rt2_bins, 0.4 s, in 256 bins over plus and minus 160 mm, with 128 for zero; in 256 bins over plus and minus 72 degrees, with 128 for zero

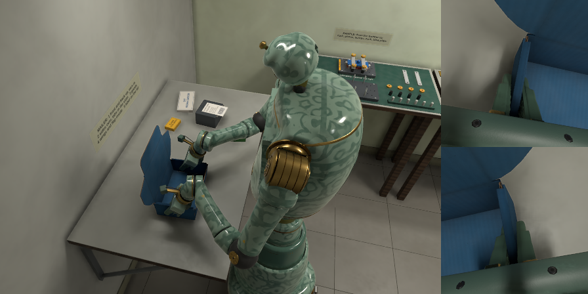R 453 -94 34, 53 3 -85, 5 -100 0, 8. L 440 140 41, 55 3 -84, 5 -100 0, 11. Base. Camera 86 824 1145, 15 -69 -71, -98 -22 1

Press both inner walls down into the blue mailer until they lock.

0 128 128 128 128 128 128 254 116 126 131 128 128 128 202 128 128 128
